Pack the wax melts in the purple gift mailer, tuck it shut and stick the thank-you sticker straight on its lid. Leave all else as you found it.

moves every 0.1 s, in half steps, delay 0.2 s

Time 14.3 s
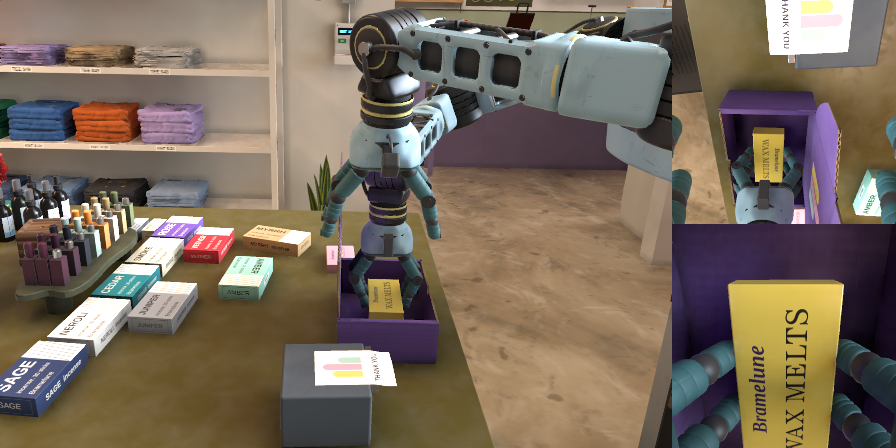C521 R520614473500600500600500496048t519469630i519533631m481533631r481468631e558543538 L513562425500598517400500502112t519566631i519434631m481434631r481566631e573514369

hold
hold
R503500501
hold
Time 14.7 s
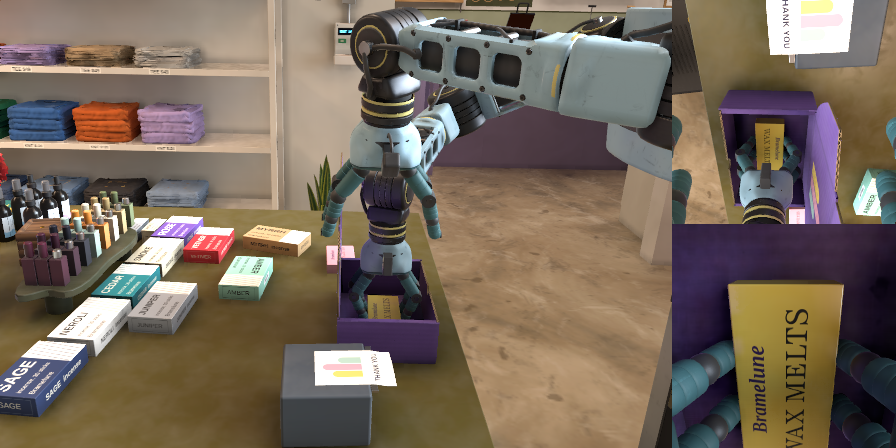C521 R520621473500600500600500496048t519469630i519533631m481533631r481468631e559545536 L513562425500598517400500502112t519566631i519434631m481434631r481566631e573514369

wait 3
R503498501
hold
hold
R503494501t500508499i500487498m500487498r500513498 Lt500488500i500512500m500512500r500488500
R503484501t500499500i500499500m500499500r500499500
R503450501t500498500i500502500m500502500r500498500 Lt500489500i500511500m500511500r500489500
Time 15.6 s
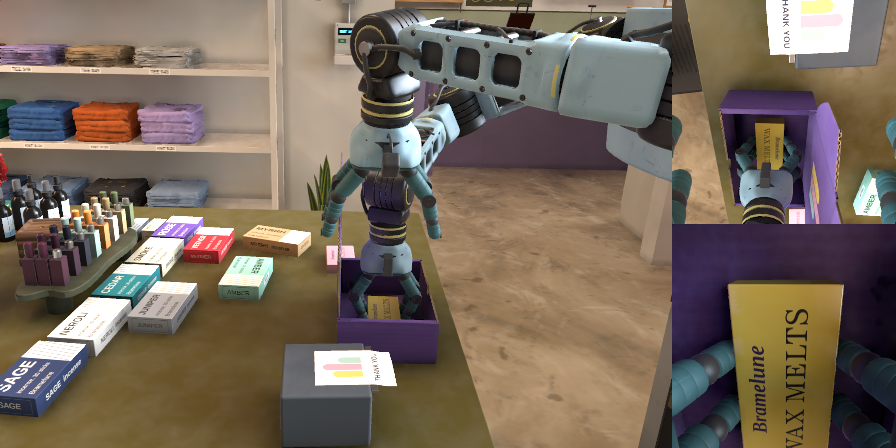C521 R520621473500600500600500496049t519469630i519533631m481533631r481468631e559545536 L513562425500598517400500502112t519565631i519434631m481434631r481566631e573514369

R503416503t500496500i500504500m500504500r500496500 Lt500489499i500510499m500510499r500490499
R503386508t500493500i500507500m500507500r500493500 Lt500489500i500511500m500511500r500489500
R505374515 Lt500489500i500511500m500511500r500489500
R509376537496500499500i500503500m500503500r500496500 Lt500497500i500505500m500505500r500495500
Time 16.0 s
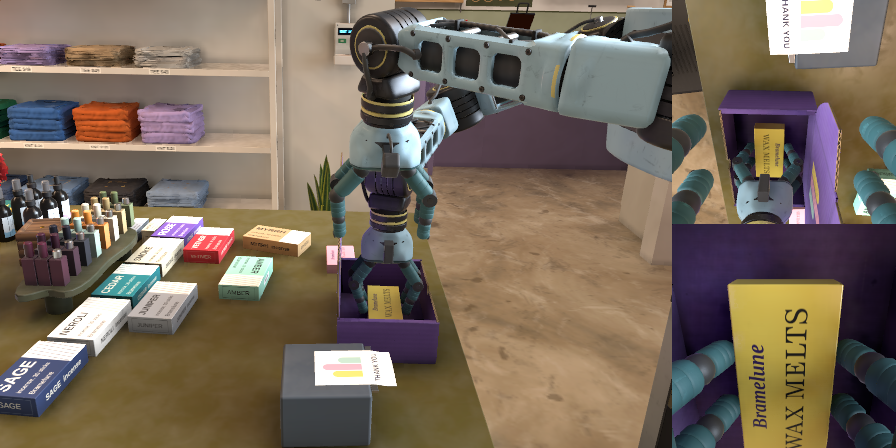C521 R520611473499600499600501496058t519464631i519538631m481538631r481464631e558542539 L513562425500598517400500502079t519547631i519451631m481451631r481549631e573514369

R510382560493500498500 Lt500488499i500518499m500518499r500482499
R514392584489500499500i500499500e525450591 Lt500497500i500504500m500504500r500496500
R517400598489500498500 Lt500488499i500518498m500518498r500482498
R517404606487500498500 Lt500504500i500495500m500495500r500505500
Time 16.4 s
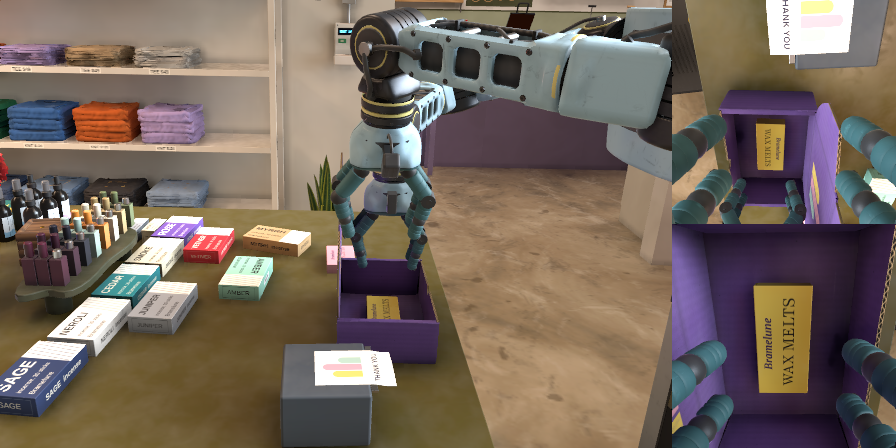C521 R521595478499600497600501496065t519460631i519541631m481541631r481460631e558536546 L513562425500598517400500502058t519537631i519463631m481463631r481537631e573514369

R518406608487500498500 Li500494500m500494500r500506500
R515408607487500498500
R510412602487500498500 L501500502
R493426589489500499500 L486508515
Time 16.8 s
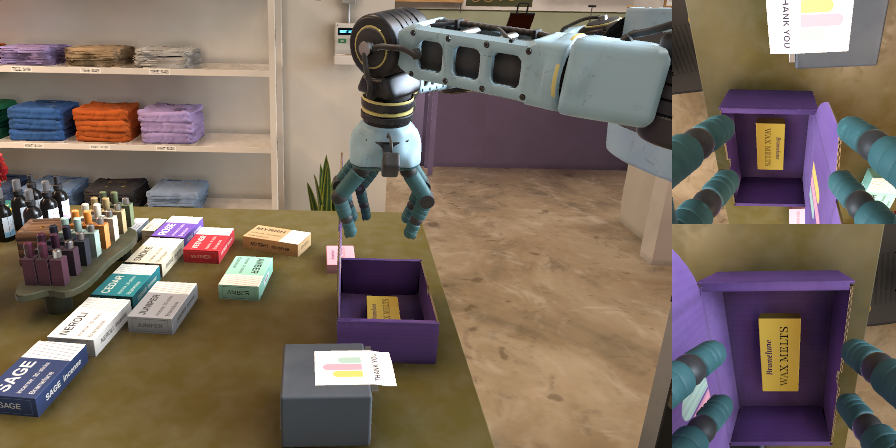C521 R523580494499599490600501496064t519460631i519540631m481541631r481460631e565529562 L513562425500598517400500502060t519539631i519463631m481463631r481537631e573514369

R472442573491500499500 L472516529
R446462552 L457524540500502500500
R423482535496500499500 L450528547
R405498518 L449528549
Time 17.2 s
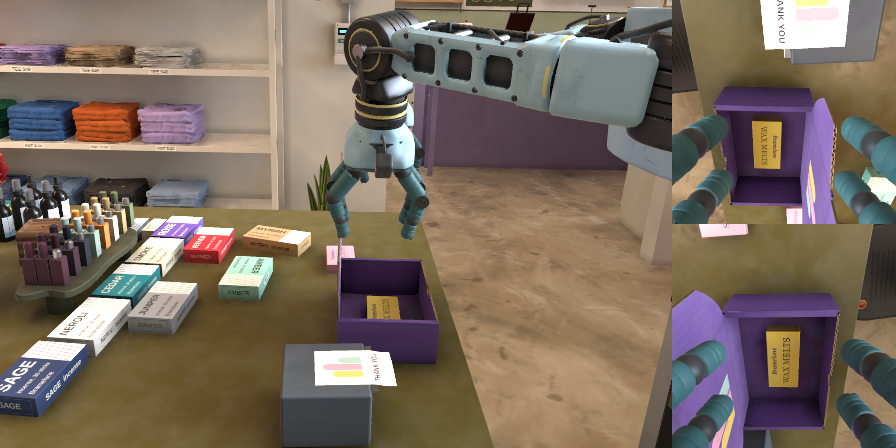C521 R521569508499599484600500496064t519460631i519540631m481541631r481460631e574524572 L509564429501598517400500503064t519540631i519460631m481460631r481540631e571515374

R401506507 L452528546501502502500
R424506501 L467520533
R457504498
hold
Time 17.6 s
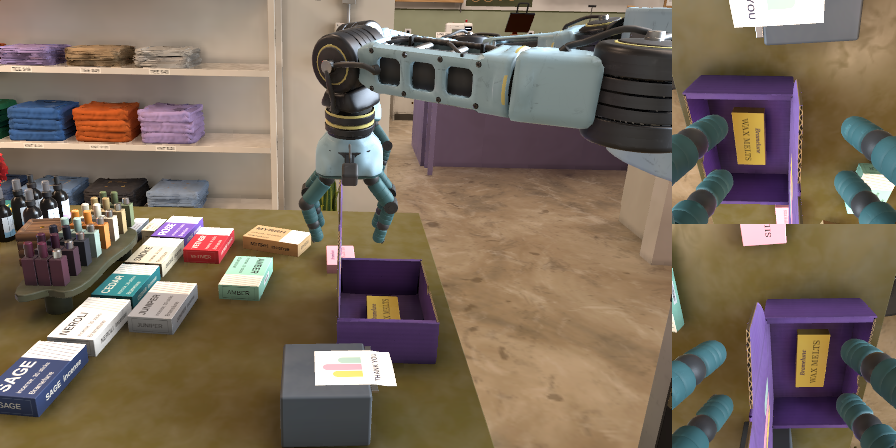C521 R507569511500598482600499496064t519460631i519540631m481541631r481460631e569524568 L502568435502598517400501504064t519540631i519460631m481460631r481540631e567516383

L503498501
hold
hold
hold
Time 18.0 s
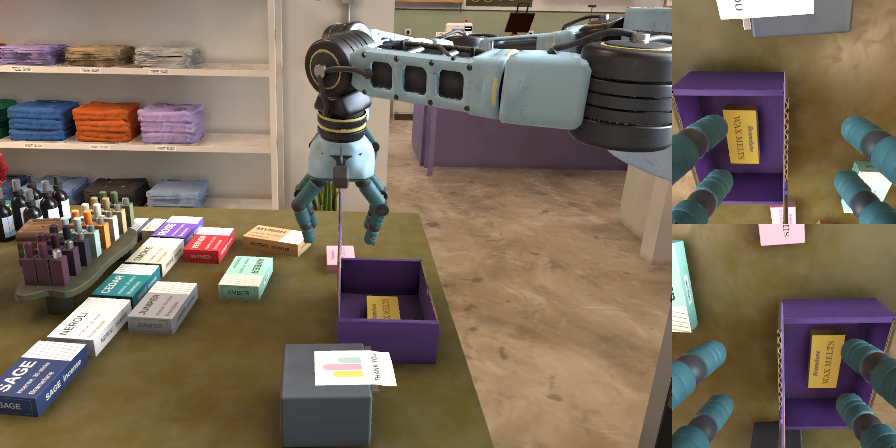C521 R504569511499598482600500496064t519460631i519540631m481541631r481460631e566525564 L501569437501598517400500504064t519540631i519460631m481460631r481540631e566517386

hold
hold
R503498497
hold
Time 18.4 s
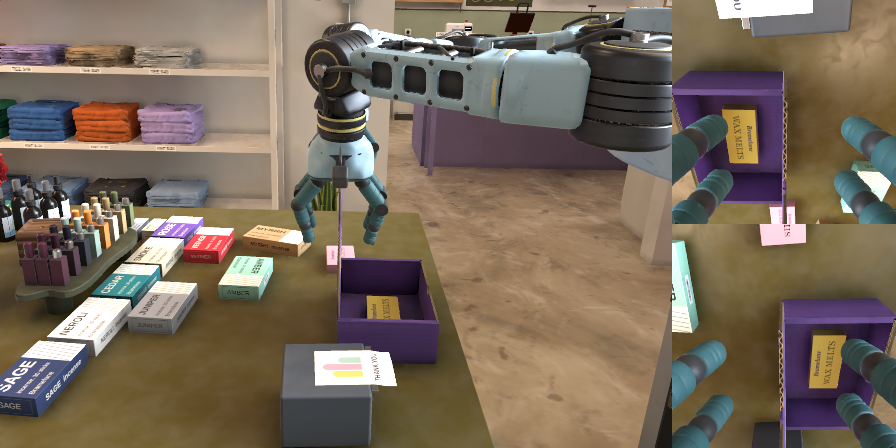C521 R503569511499598482600500496064t519460631i519540631m481541631r481460631e566525564 L500569437501598517400500504064t519540631i519460631m481460631r481540631e566517387

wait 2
Re494492496
Re496474499
Re496460501
Re496444499
Re495438498
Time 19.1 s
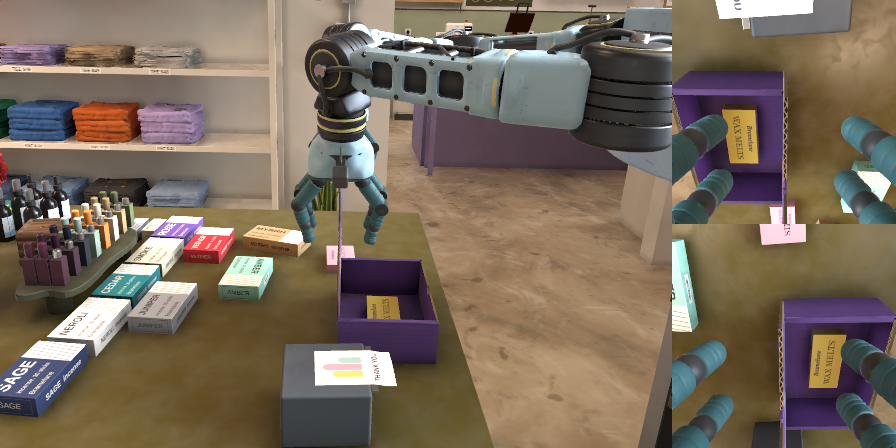C521 R503569510499598482600500496064t519460631i519540631m481541631r481460631e566522565 L500569437501598517400500504064t519540631i519460631m481460631r481540631e566517386

Re494444496
R501498497e497418492 Le498502507
Re497406491
hold
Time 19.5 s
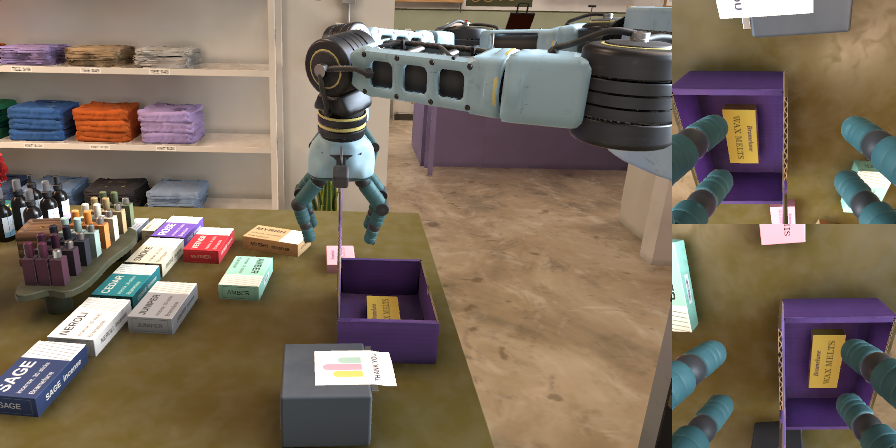C521 R503569510499598482600500496064t519460631i519540631m481541631r481460631e566518565 L500569437500598517400500504064t519540631i519460631m481460631r481540631e566517386

hold
hold
hold
hold
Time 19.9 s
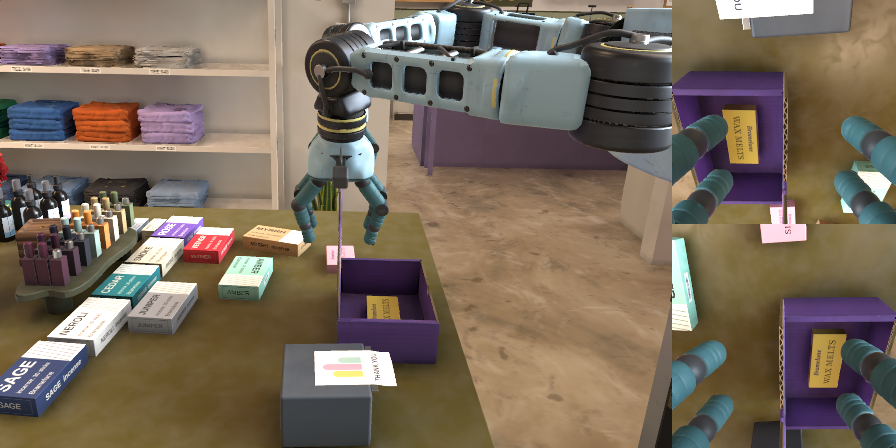C521 R503569510499598482600500496064t519460631i519540631m481541631r481460631e566508564 L500569437501598518400500504064t519540631i519460631m481460631r481540631e566517386

hold
R504502499t500502501i500499500m500499500r500501500 L504502499t500499500i500501500m500501500r500499500
R502516495t500513501i500488500m500488500r500512500 L502516499t500488500i500512500m500512500r500488500
R501532491t500512500 L503532501
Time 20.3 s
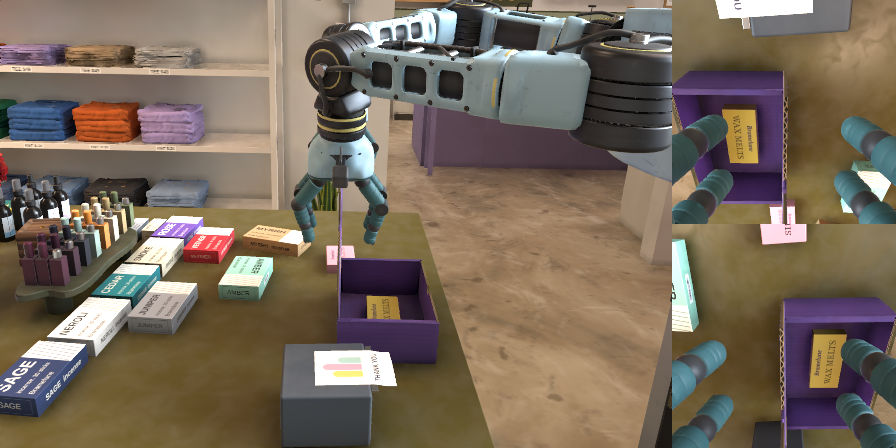C521 R503569510499598482600500496064t519460631i519540631m481541631r481460631e566508564 L500569437501598517400500504064t519540631i519460631m481460631r481540631e566517387

R500544487t500512500i500488500m500488500r500512500 L501544504t500488500i500512500m500512500r500488500
R500546487t500512500i500488500m500488500r500512500 L502548506t500488500i500512500m500512500r500488500
R501542491t500505500i500494500m500494500r500506500 L504542505t500498499i500504499m500504499r500496499
R504532492500500500500t500507498i500489497m500488497r500512497 L504534505t500490497i500516495m500516495r500484495
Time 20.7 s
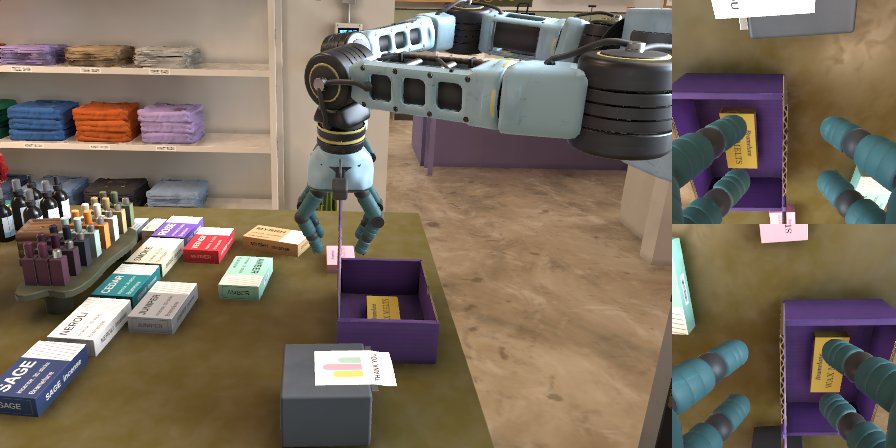C521 R503574509499598482600500496038t519474631i519528631m481528631r481472631e566509564 L500574438501598517400500504038t519527631i519472631m481472631r481528631e565519387

Rt500503500i500495500m500495500r500505500 L505520502t500496500i500505500m500505500r500495500
Rt500507498i500490497m500490497r500510497 Lt500498501
Rt500514495i500480492m500480492r500520492 Lt500501501i500500501m500500501r500500501
Rt500502499i500497499m500496499r500503499 Lt500491497i500515495m500515495r500486495
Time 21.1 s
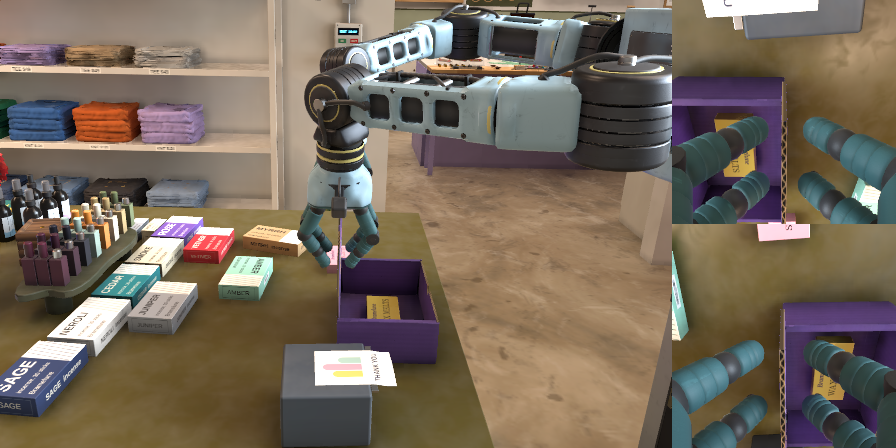C521 R503579508499598482600500496019t519483630i519517630m481517630r481483630e565512563 L500579439501598517400500504020t519519630i519482630m481482630r481518630e565522388

R502500499t500495502i500507503m500506503r500493503 Lt500501500i500500501m500500501r500500501
Rt500492504i500512506m500512505r500488505 Lt500496499i500507498m500507498r500493498
Rt500501502i500502503m500501503r500498503 Lt500499502i500500502m500500502r500500502
R503500497i500497501m500497501r500503501 L504500499t500498502
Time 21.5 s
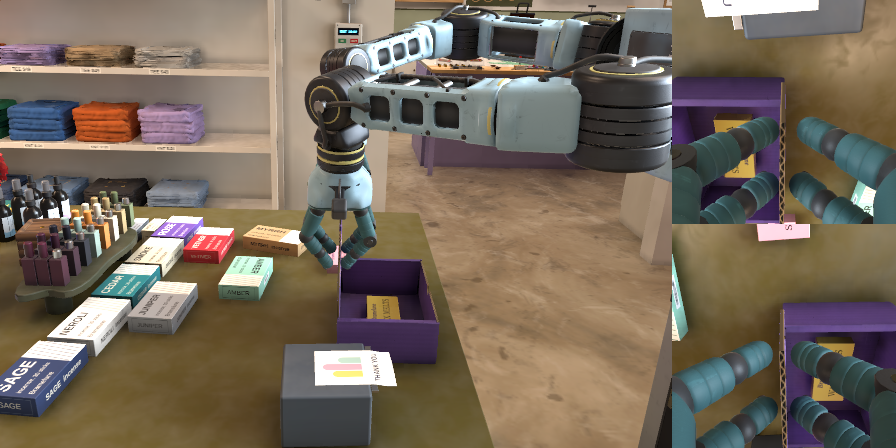C521 R503579508499598482600500496014t519484630i519514629m481514630r481486629e565512563 L500579439501598517400500504012t519516630i519488629m481488629r481512629e565522388

R503502497t500505500i500494500m500494500r500505500 L504502499t500498501i500501502m500501502r500499502
Rt500505500i500494500m500494500r500506500 L504504499t500496500i500503501m500503501r500498501
R504502499t500505500i500494500m500494500r500506500 Lt500495500i500504501m500504501r500496501
R504502499500506500500t500505500i500494500m500494500r500506500 L506504498500494500500t500495500i500505500m500505500r500495500e499496503
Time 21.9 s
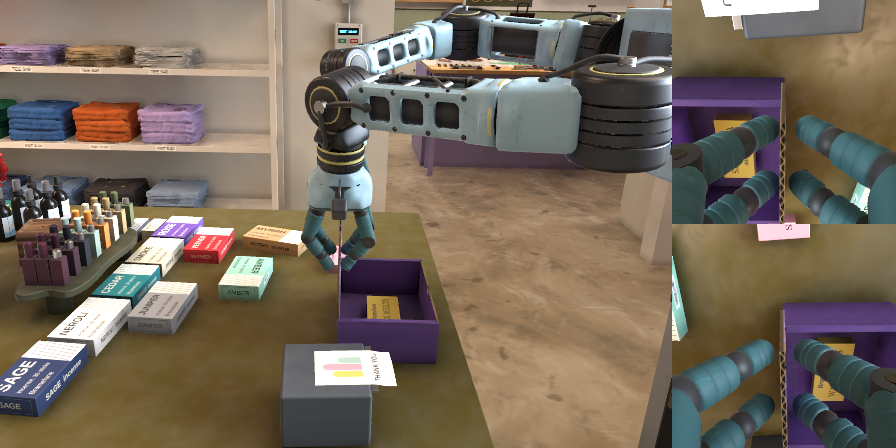C521 R503580508499598482600500496008t519488631i519512631m481511631r481488631e565512563 L500580439501598518400500504006t519513631i519490631m481490631r481510631e565522388

R506504498500512500500t500506500i500494500m500494500r500506500 L508504499500486500500t500495500i500505500m500502500r500495500
R509504497500526500500t500504498i500493497m500493497r500507497 L512502498500474500500t500499500i500502499m500502499r500498499
R516504497500538500500t500513493i500480489m500479488r500519489 L515502499500462500500t500491495i500514492m500515492r500485492
R517502494500546500500t500520487i500470478m500468477r500529479 L517502500500454500500t500483490i500527483m500528483r500473483
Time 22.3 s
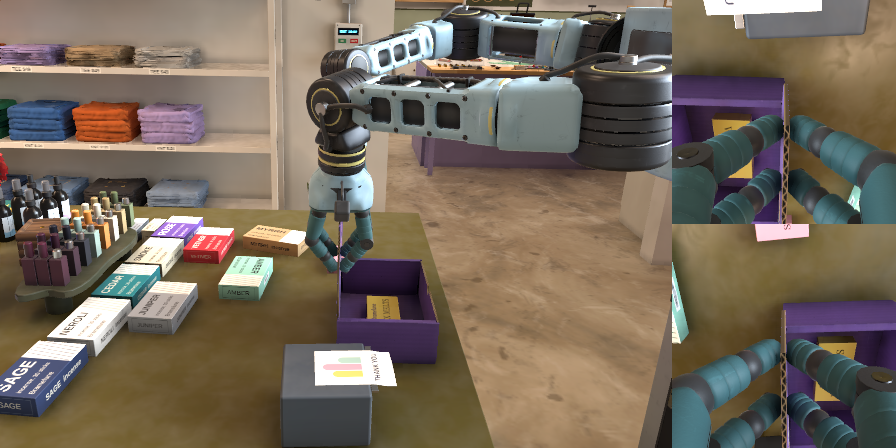C521 R503580508499598482600500493000t519492632i519508632m481508632r481492632e565512563 L501580439500598517400500500000t519509632i519493632m481492632r481508632e565522388

R517500494500550500500t500522486i500468477m500466475r500531477 L517502500500450500500t500477486i500533476m500534475r500466476
R517500494500552500500e506488506 L518500502500448500500t500478487i500532477m500534476r500468477
R518500492500554500500i500470478m500467476r500530478 L518500504500448500500
R518500492500554500500r500530479 L518500504500448500500e502494489
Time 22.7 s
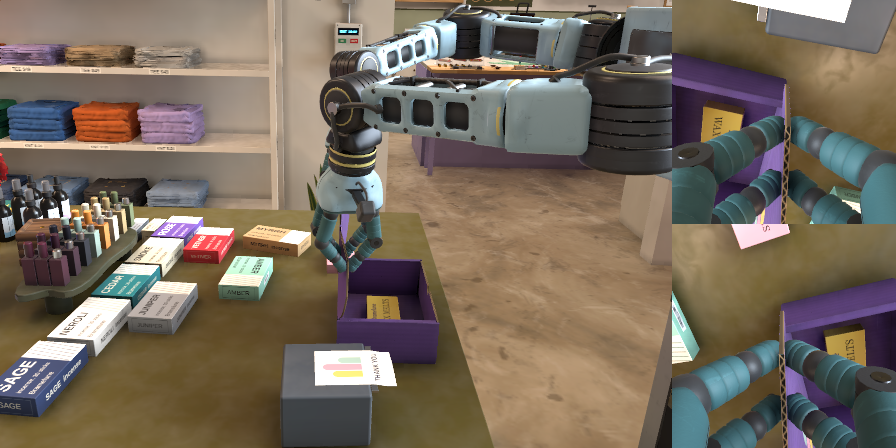C521 R505580507494598483594500467000t519493630i519505630m481507631r481494630e567511565 L503580439495598517404499473000t519508630i519495630m481494631r481506630e567522383

R516500490500554500500 L519500506500448500500e504492488
R515500488500552500500 L517500507502448499500e503492490
R513500489499552498500 L516500509502448499500
R513500487499552498500 L514500510502446499500
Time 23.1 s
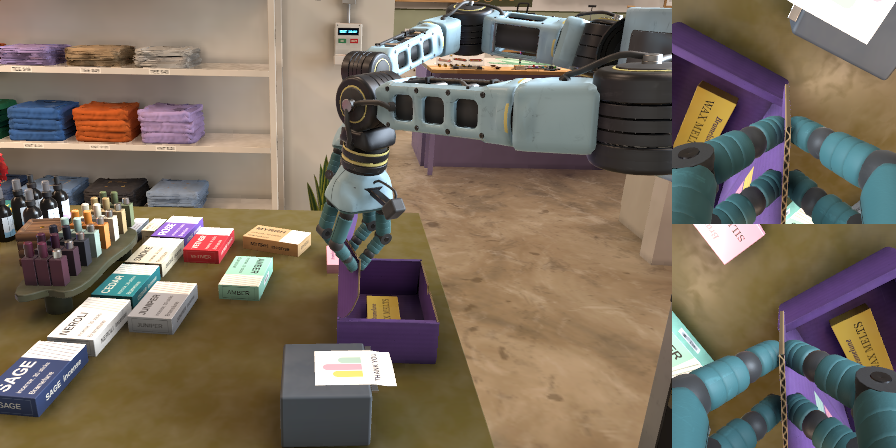C521 R507580507490598485583500444000t519493630i519505630m481507631r481494630e568509566 L505580440491598515413499451000t518508630i519495630m481494631r481506630e567521381

R513500487499554498500 L514500510499446498500
R512500485502554499500 L515500512500448500500
R512500485502554499500 L513500513500448500500
R511500483500552500500 L513500513500448500500
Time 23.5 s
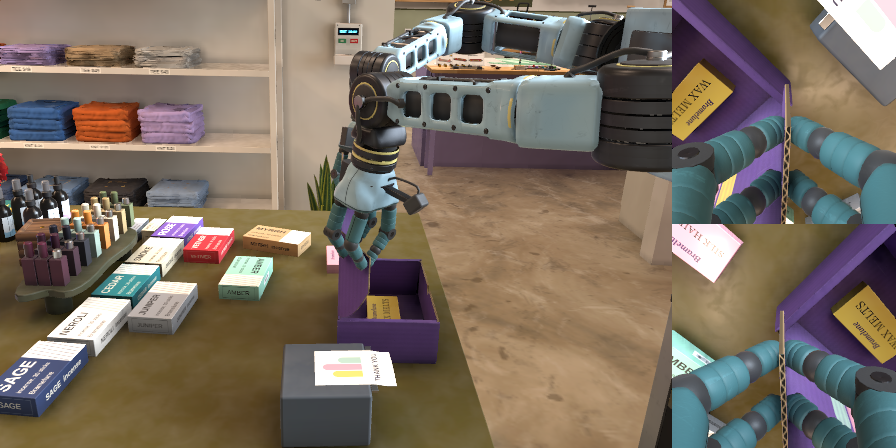C521 R509580505486598489562500421000t519493630i519506630m481507631r481494630e568509566 L507580441487598511432500426000t518508630i519495630m481494631r481506631e568520380

R509500484500552500500 L511500513500448500500
R509500484500552500500e488490483 L509500514500448500500
R509500484500552500500 L509500514500448500500
R511500483499552504500 L512502515501448504500e494492515
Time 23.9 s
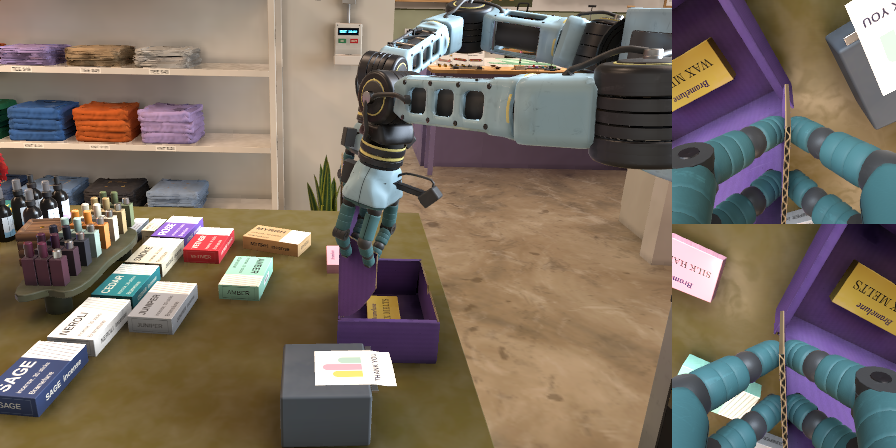C521 R510580503484598493541500409000t519493630i519506630m481506631r481494630e567508565 L508580443484598508452499412000t518508630i519495630m481494631r481506631e567520381

R513502483498552507500 L516502516503448508500
R519504483498550513500 L522506516503450516500
R524508483498548520500 L528508514505452521500
R533512486497542528500 L534514512506458530500
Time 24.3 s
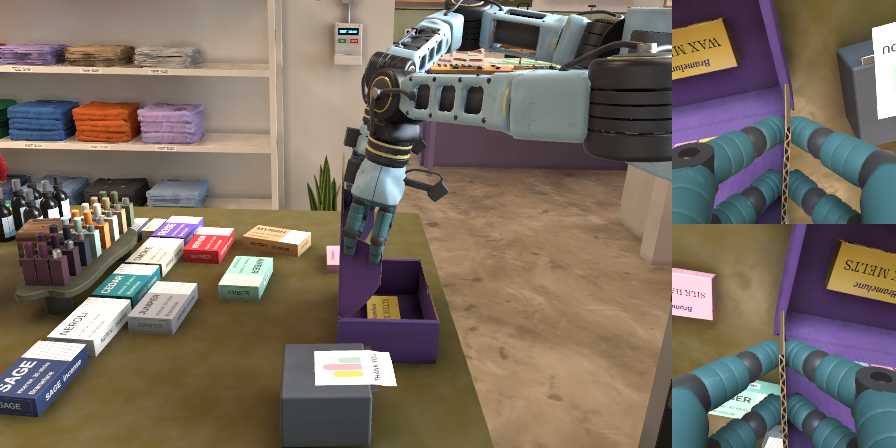C521 R512580501480598497515500401000t519493630i519506630m481506631r481494630e565507563 L510580445481598504478499402000t518508630i519495630m481494631r481506631e567519382

R540518488498534537500 L541518507506466536500
R544522491498524543500 L544524506506476542500
R546528493499516547500 L547528503505486547500
R545530495497508547500e501522504 L546532499505492547500
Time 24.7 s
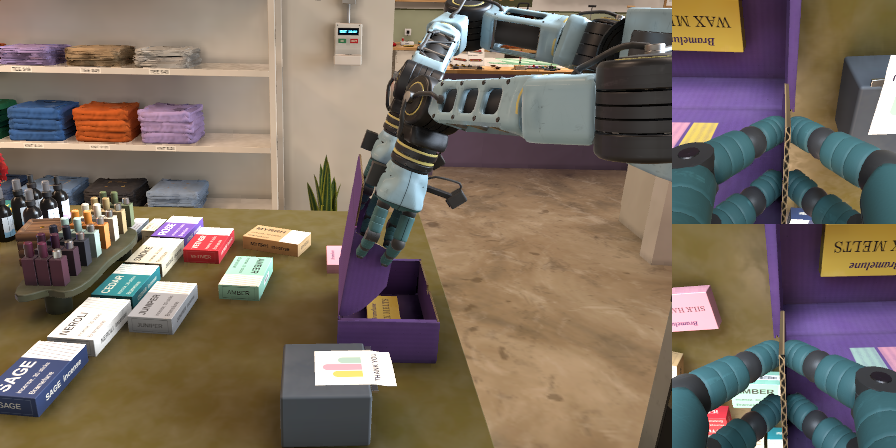C521 R517583499463593503492500400000t519493630i519505630m481507631r481494630e566507564 L515582447462593500501500400000t518508630i519495630m481494631r481506630e568519379

R543534496498504549500e496526501 L544536498504498549500
R542536498500502549500e490538491 L542538498504500549500
R539540497500502549500e488556489 L539542497504500549500e507528489
R537542498500500549500t500521488i500470479m500467475e489574487 L537544498504500549500e506546504
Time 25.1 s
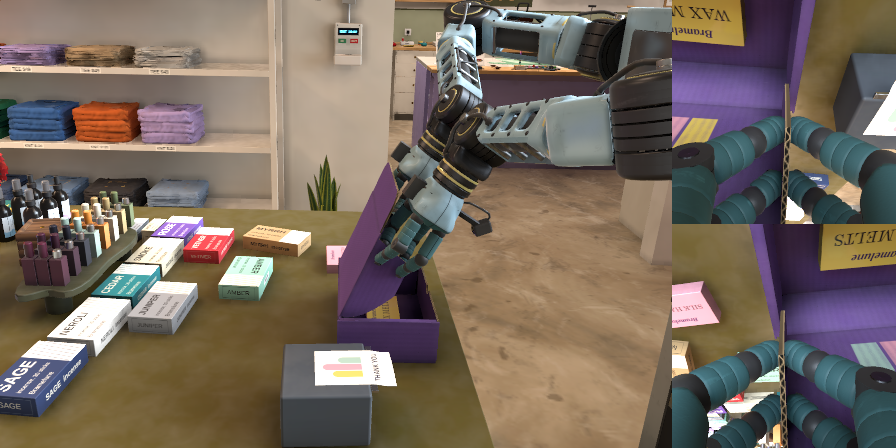C521 R523587498440580504489497401000t519493630i519505630m481507631r481494630e566511564 L521587447440580500504503400000t518508630i519495630m481494631r481506630e570522375

R535542497500500549500e492588484 L533546497502500548500
R533544497502500548500e495596479 L531548498502500548500
R531546498502500548500e502604476 L529548498502500550500
R527548497502500550500e508608474 L527552497502500550500
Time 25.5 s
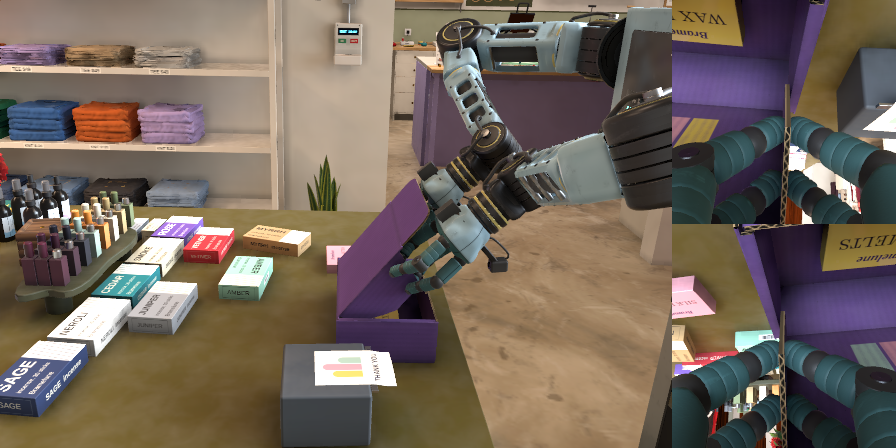C521 R527593498422562504490494401000t518493630i519505630m481506631r481494630e564523562 L526593447422562501503505400000t518508630i519495630m481494631r481506630e571529376

R525546498502500548500e512600475 L523550499504500547500
R520534497500500536500e512574479 L518538498502500535500
R515520499
hold
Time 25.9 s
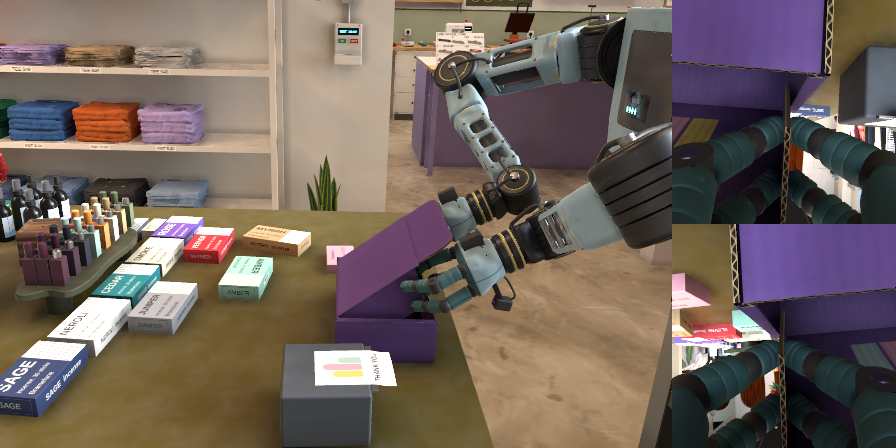C521 R530599498410543505491493401000t518493630i519505630m481506631r481494630e565535559 L528599447410543502501507400000t518508630i519495630m481494631r481506630e571537379

L504504501
hold
hold
hold
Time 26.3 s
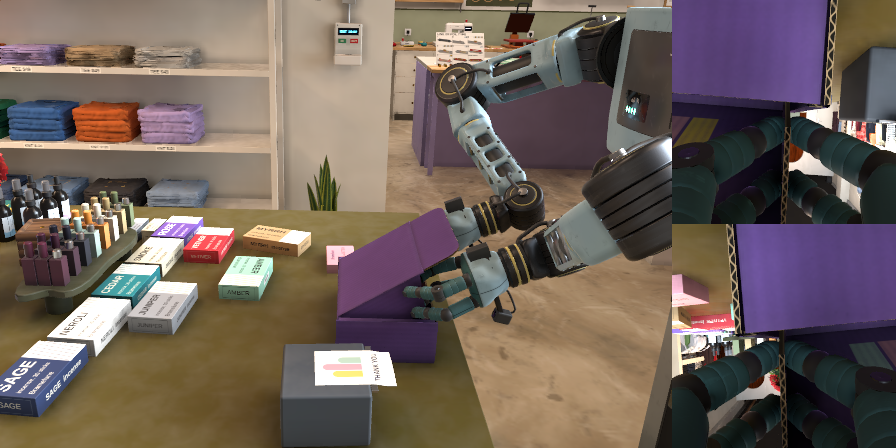C521 R531601498407537505492492401000t518493630i519505630m481506631r481494630e566540558 L529601447407537502501508400000t518508630i519495630m481494631r481506630e572540381

hold
Rt500511494i500484491m500481489r500516491 L502500499499500498500t500489495i500517491m500519490r500482491
R501496497501500497500t500499500i500499500m500501500r500501500e507504508 L501498497t500501500i500501500m500499500r500499500
R501494497501500496500t500498500i500502500m500502500r500498500e511506513 L501498497499500496500t500502500i500498500m500498500r500502500
Rt500497500i500504500m500504500r500497500e513508514 L499496498499500496500t500503500i500496500m500496500r500504500
R502494499t500491500i500512500m500511500r500490500 Lt500509500i500487500m500489500r500511500
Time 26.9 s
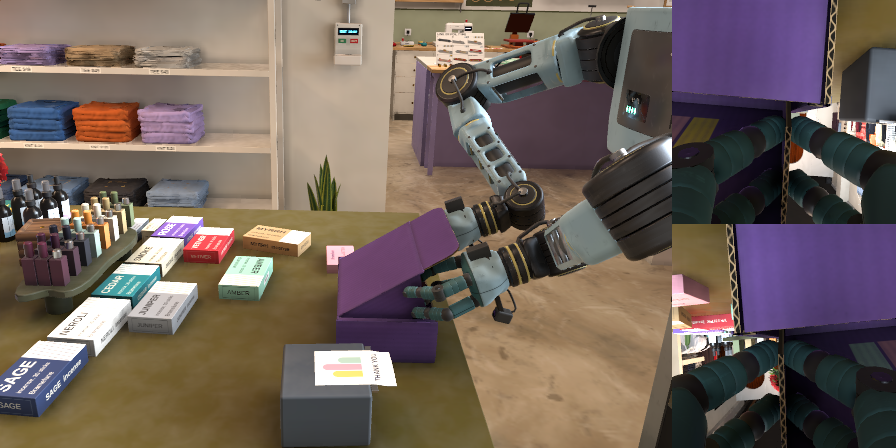C521 R531601498408538505492493401000t518491631i519507631m481508631r481492631e566540558 L529600447407538502501508400000t518510631i519494631m481492631r481508631e572540381

R504494499499500498500t500489500r500489499 L504496499t500520499i500480500m500480499r500519499
R513492500t500492500r500491500 L512492498499500498500t500518500m500484500r500516500
R525488500t500498500r500497500e512510511 L527486497t500508500m500491500r500509500
R550478498t500501500e524524515 L550476498t500500501
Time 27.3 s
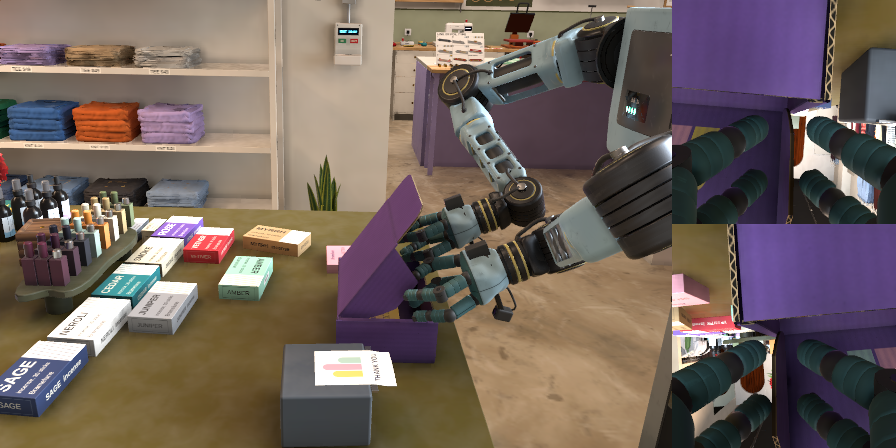C521 R531600497408540505492493401020t518481631i519517631m481517631r481482631e568541560 L529600447408539502501507400029t518525631i519480631m481478631r481521631e572540380

R570470499502500499500e534532520 L571468499r500501500
R562472521515504495500e534522524 L573460504490506501500t500498500r500501500
R542482549528506490500e527500529 L563456510481512500500
R516490566540506486500 L549454515472516499500
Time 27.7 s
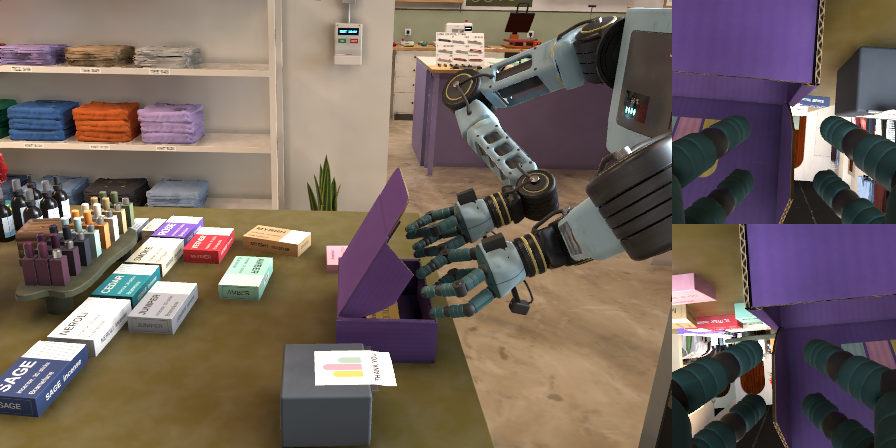C521 R538597497409541505492493401022t518481631i519519631m481519631r481481631e571543562 L537597447409540502501507400039t518528631i519473631m481473631r481526631e572540379

R499494572545504483500 L542456517468518498500
R486494564544498481500 L538456519465518497500
R479494556543492479500 L534456518465518497500
R474494547542486475500 L527458518465518497500
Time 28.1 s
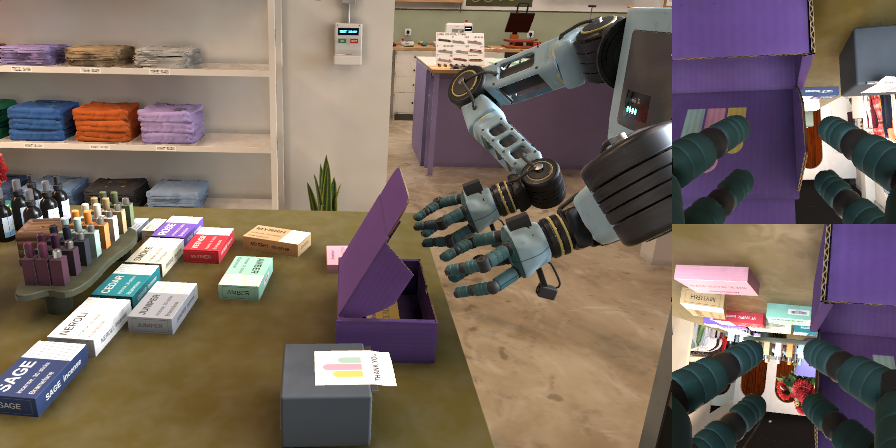C521 R541595507412545515490513401022t518481631i519519631m481519631r481481631e575542567 L544590449409541504492493401038t518527631i519473631m481473631r481527631e571537381

R470494542540482474500 L521460518466520499500
R468494536539480472500 L512464517466520499500
R465494533537478472500 L506466517466520499500
R463494528535478473500 L501468516467518496500
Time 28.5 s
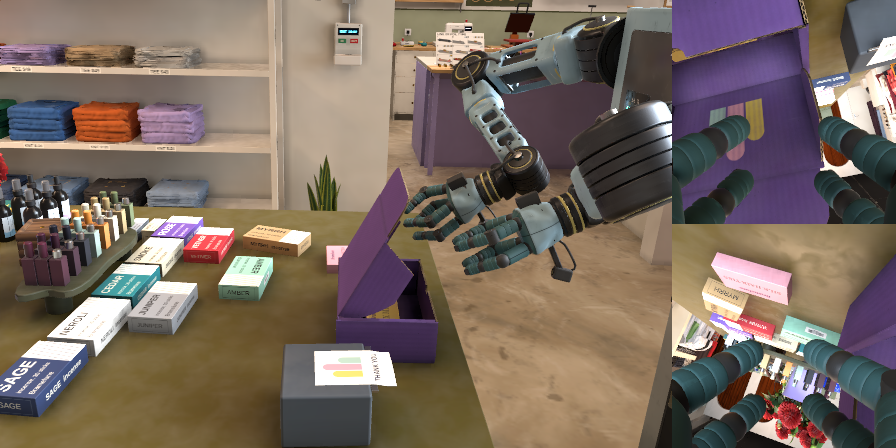C521 R537595515417552520500536407022t518481631i519519631m481519631r481481631e577535572 L548584452410544506482475405038t518527631i519473631m481473631r481527631e568532384

R462496524533476472500 L500468517467518496500
R460496520530472471500 L500468517467518496500
R459496516528470469500 L500468517467520496500e491456518
R455496511526468470500e505462509 L500470517468520498500e490454520
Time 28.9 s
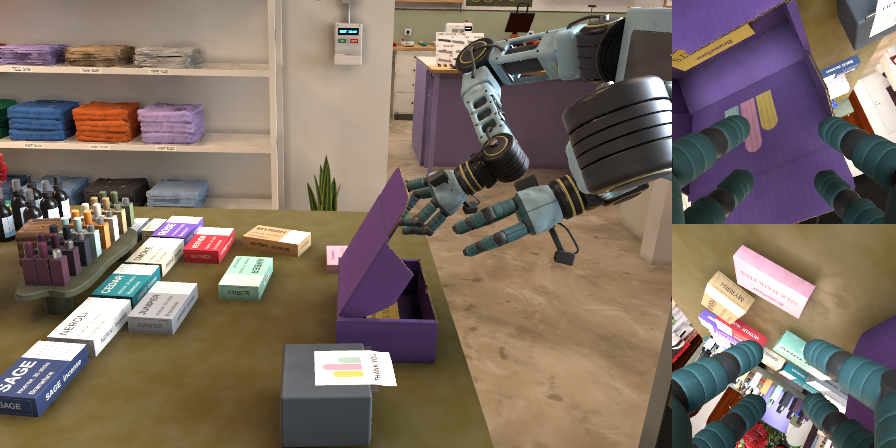C521 R530595520424561521520552417022t518481631i519519631m481519631r481481631e580528577 L548578455412547507471457414038t518527631i519473631m481473631r481527631e566525387

R454496507523468469500 L500470517466520499500
R451496504521466468500 L498470518466520499500
R451498500519466468500 L497470516465520497500
R450500496516464467500 L495470516467520496500
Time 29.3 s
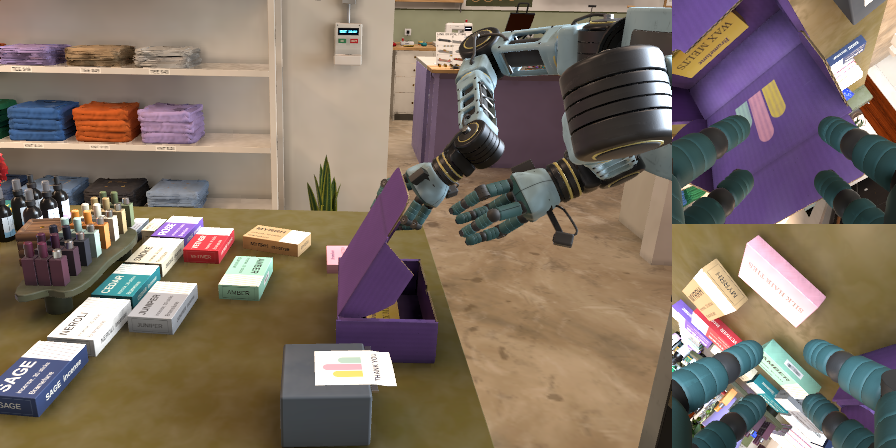C521 R523595522432571517542558430022t518481631i519519631m481519631r481481631e580522578 L548574458413549507462443427038t518527631i519473631m481473631r481527631e565518391

R447500495516464467500 L494470515467518496500
R445500494514462468500 L491472516467518496500
R442502492512462466500 L489474517467520496500
R438504492512462466500 L486476515467520496500
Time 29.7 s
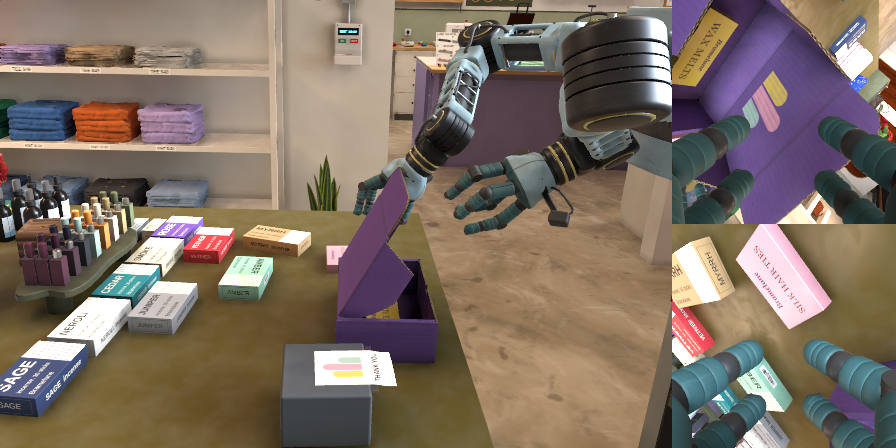C521 R516595521441580513562555443022t518481631i519519631m481519631r481481631e579520577 L547570460415551507455434440038t518527631i519473631m481473631r481527631e564514392

R435508490510462467500 L484476516468520498500
R430508488508462468500 L484478514468520498500
R430512486508460468500 L480478515468520498500
R427512485506460468500e443494437 L478478516465520497500e503476503
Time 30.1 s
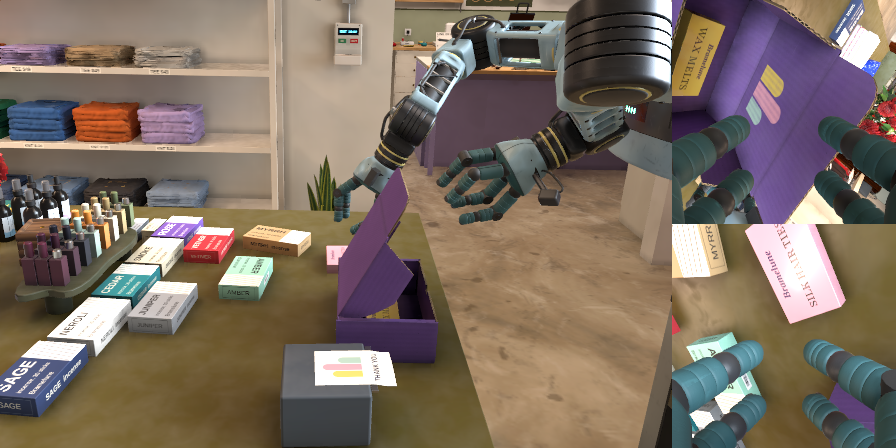C521 R507597520455589508580544461022t518481631i519519631m481519631r481481631e574517573 L545567463416554507449425458038t518527631i519473631m481473631r481527631e564508394

R426514481504460469500e441500427 L478480516465520497500e506466517
R428514474503462472500 L478480516465518497500e506464517
R432514462500466475500 L478480516468520498500e507462521
R446518440497472484500 L478480516468520498500
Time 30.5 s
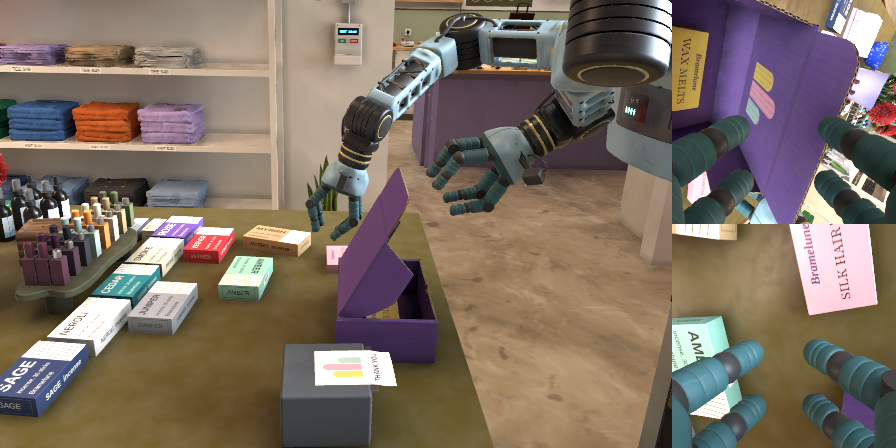C521 R495600518470595503593530480022t518481631i519519631m481519631r481481631e566516564 L541564466418556505444420478038t518527631i519473631m481473631r481527631e565503396

R459520417493480492500 L480480515470518498500
R473522391490488501500 L487486511478514497500
R482524373486494509500 L493490504487508498500
R487526363486498513500
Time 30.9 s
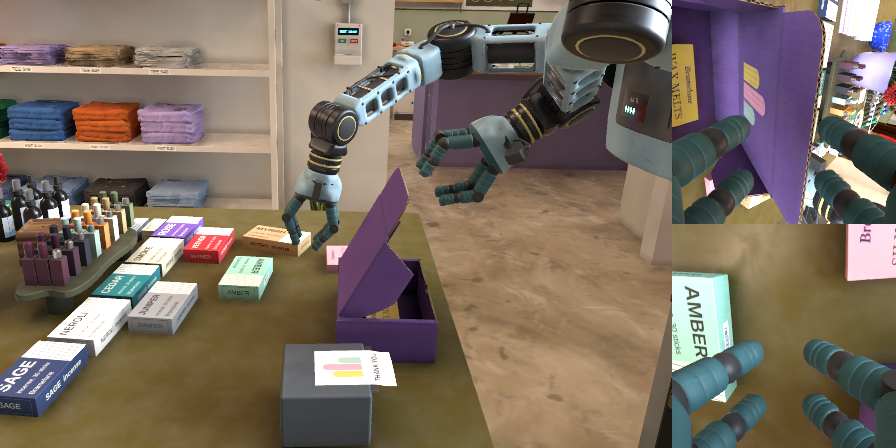C521 R486603509479598497598520494022t518481631i519519631m481519631r481481631e558519552 L537561468419558503442419498038t518527631i519473631m481473631r481527631e566497399

R491530362486500513500e481530420
R495540368489500510500e484532410
R498546382
R501538415
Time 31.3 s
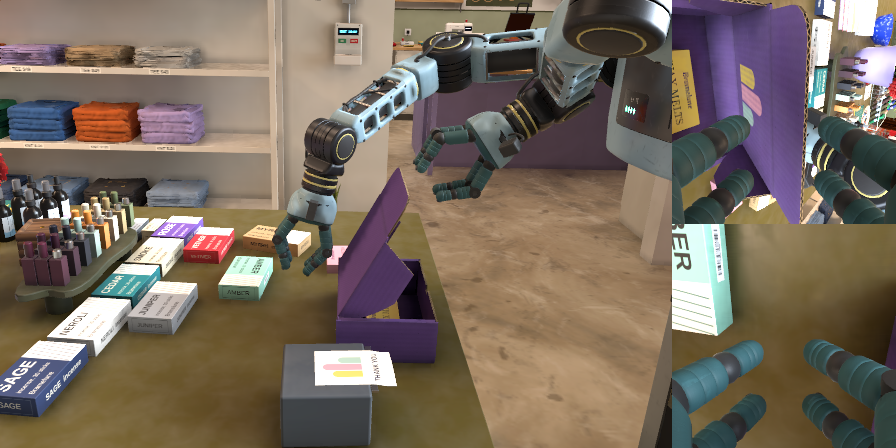C521 R483607489475596490597525494022t518481631i519519631m481519631r481481631e554524540 L536560469419559503441419502038t518527631i519473631m481473631r481527631e566496399

R504524450
R506510479
hold
hold
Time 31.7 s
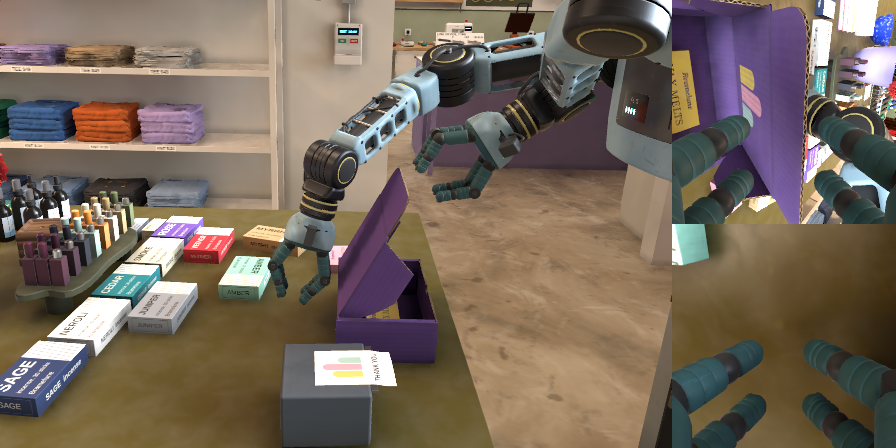C521 R483612476473596488596526493022t518481631i519519631m481519631r481481631e552528528 L536560469419559503441419502038t518527631i519473631m481473631r481527631e566496399

hold
hold
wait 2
R504498501
hold
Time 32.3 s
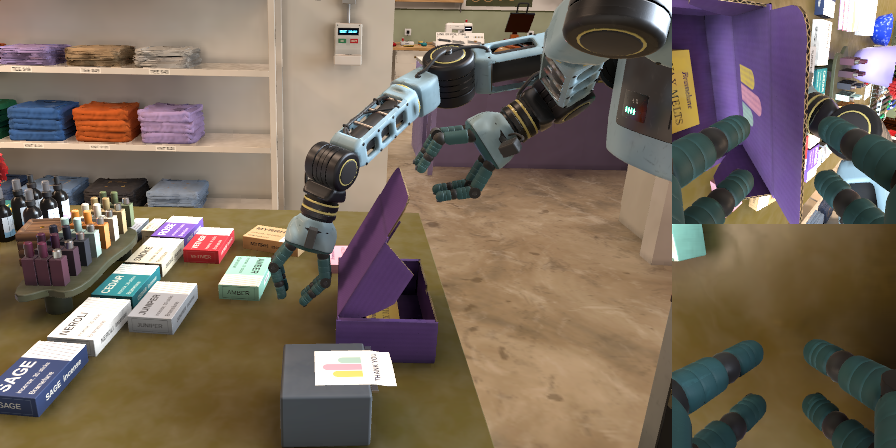C521 R483613476473595488596527493022t518481631i519519631m481519631r481481631e552529528 L536560469419559503441419502038t518527631i519473631m481473631r481527631e566496399

hold
hold
R505502496t500504500i500495500m500495500r500505500 L477490501501500489500t500495500i500504500m500505500r500495500
R508506491501500502500 L453486504499498479500
R513508487t500504500m500495500r500505500 L444500504499498479500t500495500i500504500m500505500r500495500
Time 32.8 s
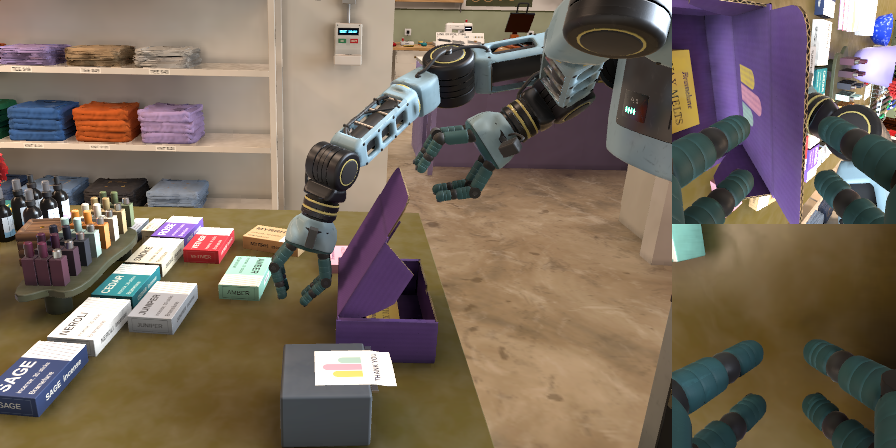C521 R483613476473595488596527493022t518481631i519519631m481519631r481481631e552529528 L536560469419559503441419502038t518527631i519473631m481473631r481527631e566496399

R514506487t500504500i500495500m500495500r500505500 L450522502t500495500i500504500m500505500r500495500
R516504490t500504500 L466536501t500495500i500504500m500505500r500495500
R516500497t500505498i500492497m500491497r500508497 L475538500t500495500i500504500m500505500r500495500
R516498499t500502500i500499500m500499500r500501500 L485530499t500495500i500504500m500505500r500495500
